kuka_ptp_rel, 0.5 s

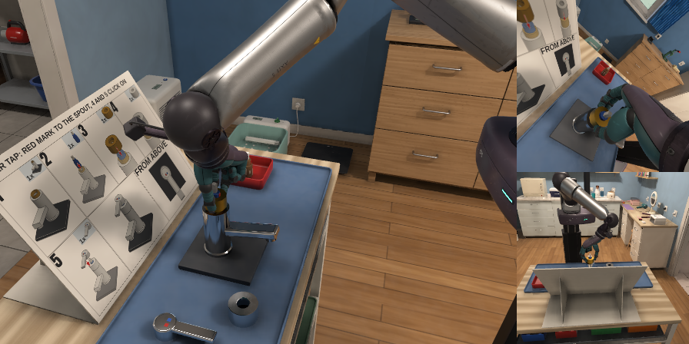R joints 15 67 51 75 104 -92 -34, 605 14 140, 1 1 -100, -14 -99 -1, 34, tips 12 22 124, 24 70 125, 6 70 125, -9 41 57, -21 40 52. Torso joints 818. Base. Camera 478 631 614, 7 -83 -56, -100 -8 0

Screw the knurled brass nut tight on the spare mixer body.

PTP_REL {A1 -0.41, A2 9.13, A3 1.84, A4 -24.49, A5 24.03, A6 -12.97, A7 39.00}
GRIP(19.0)
SET_thumb({thumb_x 1.3, thumb_y -0.3, thumb_z 0.7})
SET_ring({ring_x -0.5, ring_y 0.8, ring_z -1.5})
SET_little({little_x -0.3, little_y 1.0, little_z -1.1})
